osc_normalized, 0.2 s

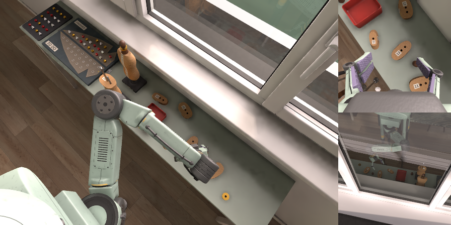R 607 -23 111, 23 40 -89, 84 -54 -3, 106. Base. Camera 410 -127 1006, 27 30 -92, 71 -70 -2

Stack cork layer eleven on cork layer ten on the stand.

[0.075, -0.314, -0.083, -0.009, 0.004, 0.164, -0.76, 0.000, 0.000, 0.000]
